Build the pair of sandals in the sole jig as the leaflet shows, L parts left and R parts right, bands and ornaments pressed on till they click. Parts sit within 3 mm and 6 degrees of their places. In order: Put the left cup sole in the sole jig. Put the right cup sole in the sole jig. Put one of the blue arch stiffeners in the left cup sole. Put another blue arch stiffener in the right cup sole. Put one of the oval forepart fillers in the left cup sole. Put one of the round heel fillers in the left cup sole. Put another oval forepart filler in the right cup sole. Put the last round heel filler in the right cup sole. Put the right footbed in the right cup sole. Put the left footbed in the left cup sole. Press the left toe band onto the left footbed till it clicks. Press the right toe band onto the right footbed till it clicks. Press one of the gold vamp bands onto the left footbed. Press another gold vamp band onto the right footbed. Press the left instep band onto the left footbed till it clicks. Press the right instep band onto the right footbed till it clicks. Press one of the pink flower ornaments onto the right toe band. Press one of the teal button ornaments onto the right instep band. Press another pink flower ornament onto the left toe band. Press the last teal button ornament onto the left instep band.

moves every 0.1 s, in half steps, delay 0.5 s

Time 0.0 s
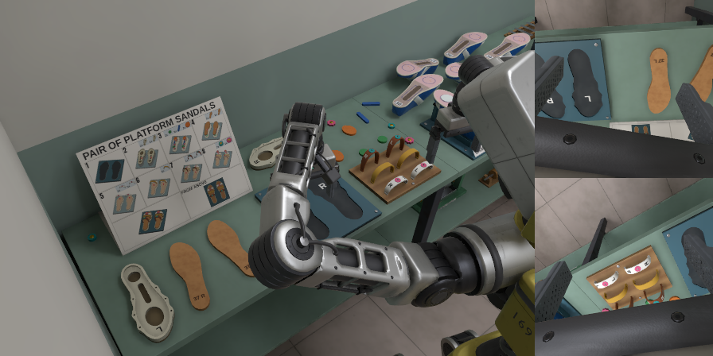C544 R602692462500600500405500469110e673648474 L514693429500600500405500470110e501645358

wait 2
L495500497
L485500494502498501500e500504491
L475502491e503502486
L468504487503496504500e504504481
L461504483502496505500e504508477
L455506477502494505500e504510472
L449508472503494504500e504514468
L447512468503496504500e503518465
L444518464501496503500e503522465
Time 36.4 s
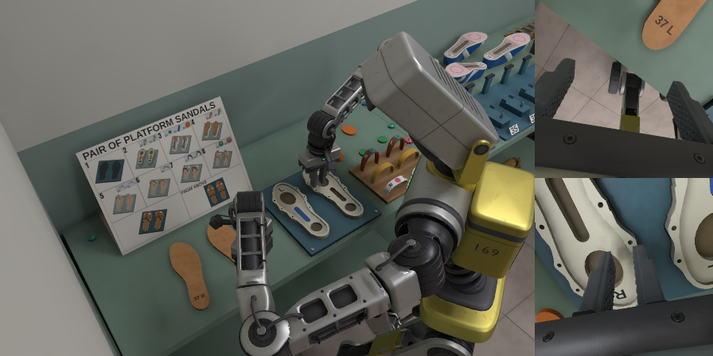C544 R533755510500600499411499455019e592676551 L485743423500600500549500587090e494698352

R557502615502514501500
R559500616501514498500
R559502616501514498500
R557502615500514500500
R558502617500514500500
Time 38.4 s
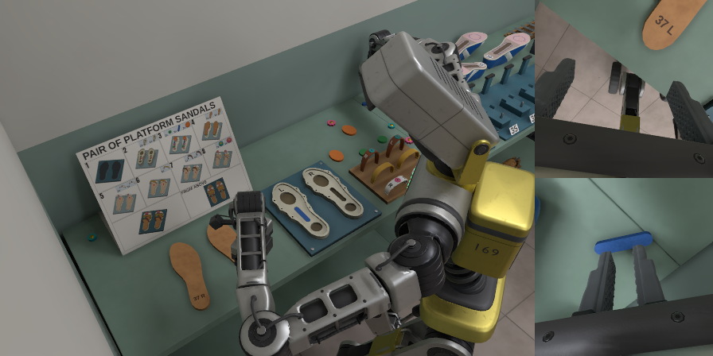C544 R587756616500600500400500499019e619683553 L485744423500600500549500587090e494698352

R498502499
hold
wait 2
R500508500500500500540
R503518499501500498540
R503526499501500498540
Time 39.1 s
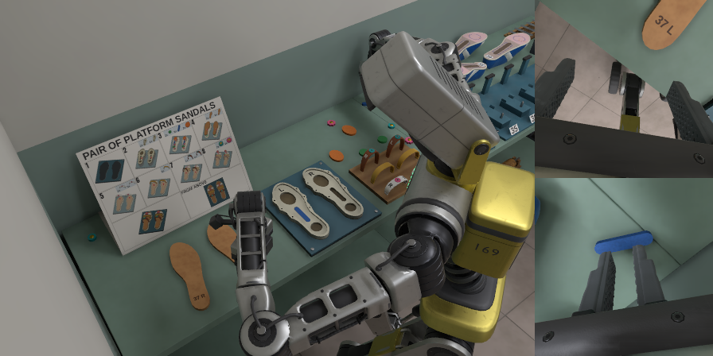C544 R587756616500600500400500499019e619683553 L485744423500600500549500587090e494698352

R500528500500500500518
R500526500
R500522500
R500514500
hold
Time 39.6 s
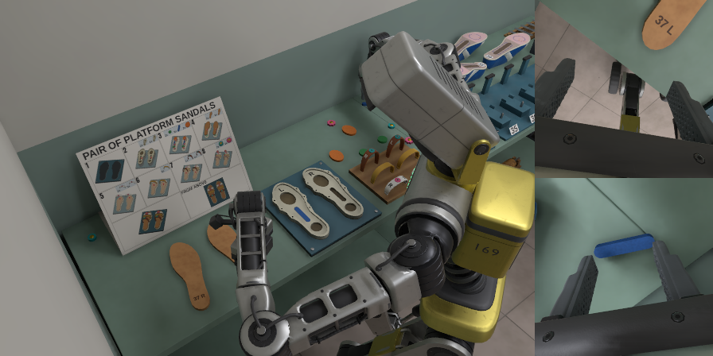C544 R588760615501600500400501499064e618684553 L485744423500600500549500587090e494698352

hold
hold
R502500501500500500488
hold
R500500500
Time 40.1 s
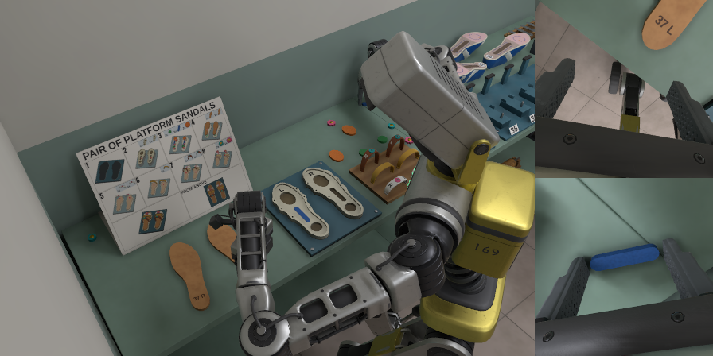C544 R588764615500600500400500499073e616686553 L485744423500600500549500587090e494698352

hold
R500490500
R500474500
R490468481500506500500
R476476450500516500500
R462484421500526500500
R452490402500532500500
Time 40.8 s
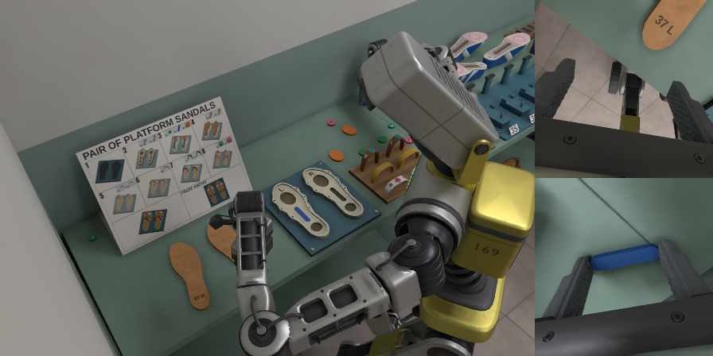C544 R588764615500600500400500499065e617686553 L485744423500600500549500587090e494698352

R445492394498534499500
R444492391497536501500
R447494390497536501500
R450494389500536500500
R448494388500534500500
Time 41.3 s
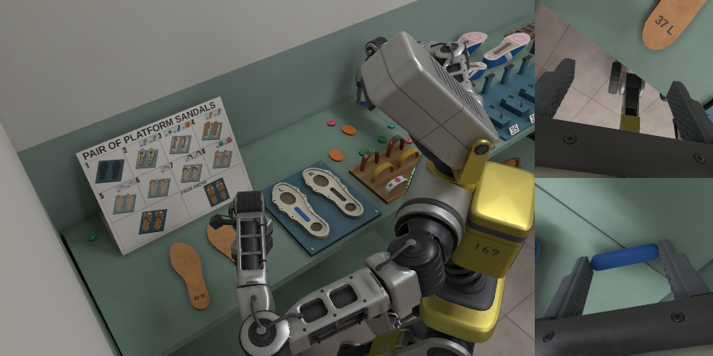C544 R582758603500600501401500513065e629683551 L485744423500600500549500587090e494698352

R448494388497534501500
R452494389497532501500e473488508 Le499500502
R454492389500532500500
R454490389500530500500
R458494387497530501500
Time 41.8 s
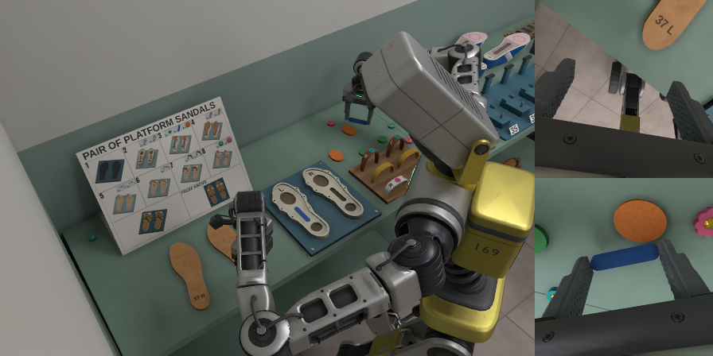C544 R567756574501600501410500544065e632683550 L485744423500600500549500587090e494698352

R462494384497528501500
R464492384500524500500e428482506
R469492384500520500500e415478500
R473492384500518500500
R483494387497514501500
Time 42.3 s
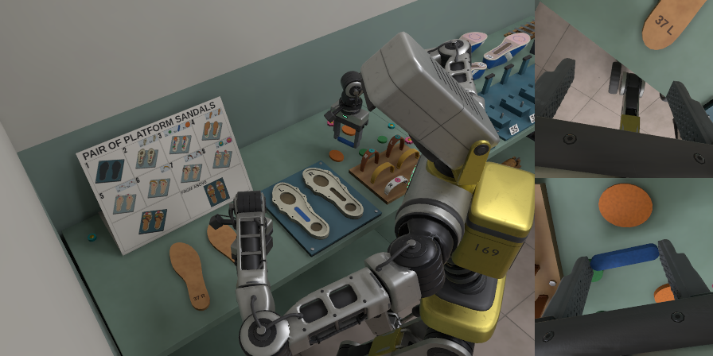C544 R554754544501600501426500568065e621680553 L485744423500600500549500587090e494698352

R491498397497508501500
R495504419
R499516449500502500500e449500485
R499518474
R499510490
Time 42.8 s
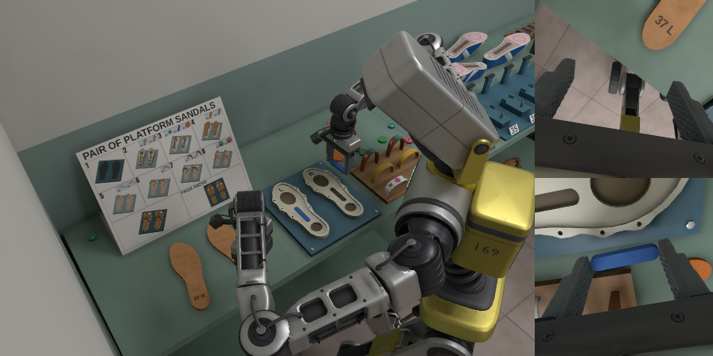C544 R546752513501600501441500581065e599676553 L485743423500600500549500587090e494697352

hold
hold
hold
hold
R501510503
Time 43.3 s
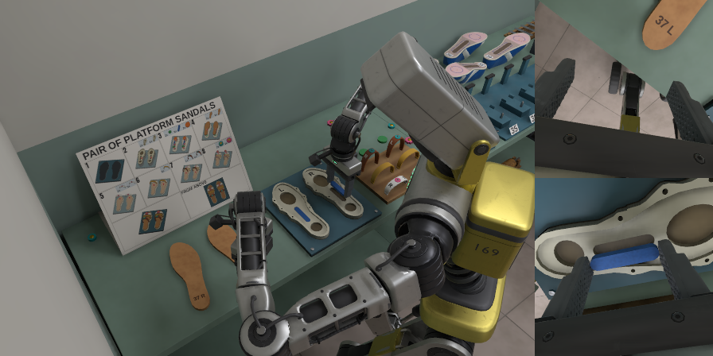C544 R545755497500600500443500582065e588676550 L485744423500600500549500587090e494698352

R503520504
R502522501
R500516500
R500512500
R500512500
hold
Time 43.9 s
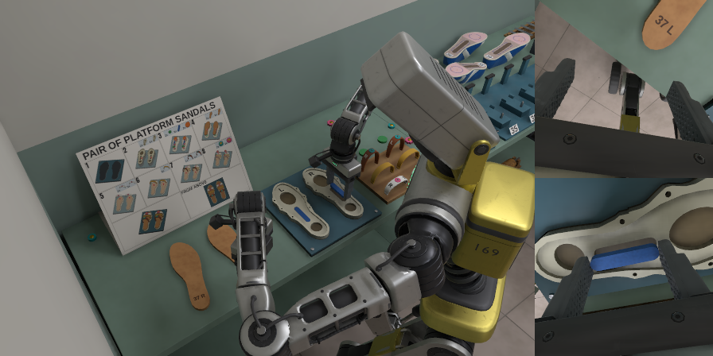C544 R545757497500600500443500582065e588677550 L485744423500600500549500587090e494698352

hold
R500502500500500500510
R500502500500500500507
R499498502
R500484500
